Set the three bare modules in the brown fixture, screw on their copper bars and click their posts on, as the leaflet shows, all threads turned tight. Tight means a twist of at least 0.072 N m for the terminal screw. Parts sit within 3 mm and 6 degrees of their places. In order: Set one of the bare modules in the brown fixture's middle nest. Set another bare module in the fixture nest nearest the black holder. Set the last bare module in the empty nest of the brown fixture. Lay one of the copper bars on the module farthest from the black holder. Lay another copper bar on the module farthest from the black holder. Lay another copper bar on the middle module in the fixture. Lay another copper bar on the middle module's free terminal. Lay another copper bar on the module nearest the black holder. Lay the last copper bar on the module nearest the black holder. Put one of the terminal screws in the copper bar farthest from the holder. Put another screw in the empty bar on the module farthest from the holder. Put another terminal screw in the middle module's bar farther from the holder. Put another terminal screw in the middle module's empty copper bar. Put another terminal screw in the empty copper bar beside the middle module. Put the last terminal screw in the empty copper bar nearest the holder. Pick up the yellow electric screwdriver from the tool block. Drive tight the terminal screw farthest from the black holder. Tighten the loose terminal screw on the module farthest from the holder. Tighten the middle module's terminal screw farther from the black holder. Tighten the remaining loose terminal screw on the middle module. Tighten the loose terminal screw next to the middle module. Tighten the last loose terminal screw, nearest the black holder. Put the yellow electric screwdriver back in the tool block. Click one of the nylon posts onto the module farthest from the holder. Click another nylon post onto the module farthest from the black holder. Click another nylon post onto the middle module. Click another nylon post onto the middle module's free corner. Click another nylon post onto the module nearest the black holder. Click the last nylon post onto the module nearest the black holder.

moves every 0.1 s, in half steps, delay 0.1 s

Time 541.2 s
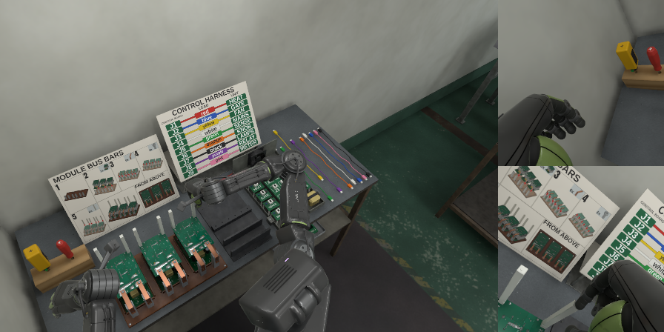C551 R468778431496600505445494583010t515529624i516565625m507543574r490540566l479539559e551740445 L407740329500600500599500487065t515494624i521413625m504413625r487413622l472410609e448715254

Ri499502501
Ri499503502
R502514500
Ri499503502
hold
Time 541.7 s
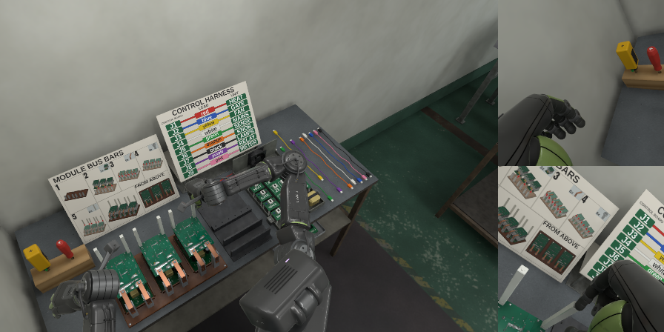C551 R467778431495600506445493583011t515528625i515564625m507543574r490540566l479539559e551740445 L407740329500600500599500487065t515494624i521413625m504413625r487413622l472410609e448715254

R504518499i499504501
R504520499i499504501
hold
hold
R502510500e502492500
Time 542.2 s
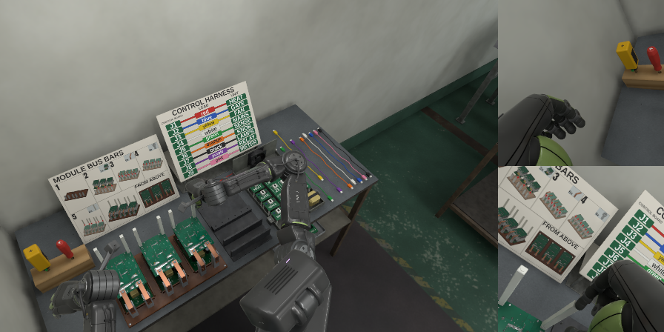C551 R468778431495600506445492583012t515528625i515565626m507543574r490540566l479539559e551740445 L408740329500600500599500487065t515494624i521413625m504413625r487413622l472410609e448715254

R500500502i500503500
R493492512
R487490524t500502500i500502500
R490506519i500498500
R498524507
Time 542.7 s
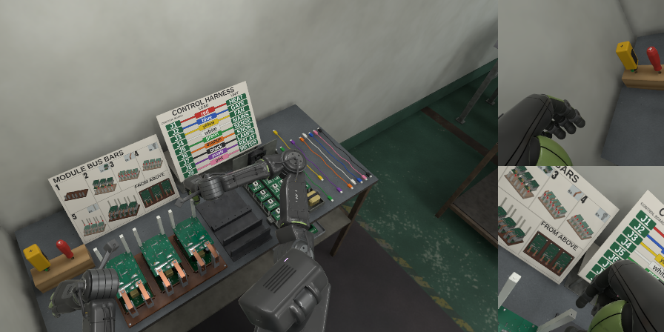C551 R465778435497600504445495583012t515529625i515567626m507543574r490540566l479539559e551739445 L407740329500600500599500487065t515494624i521413625m504413625r487413622l472410609e448715254

R500528500i500497500
R501524498
R501512498
hold
R501498498
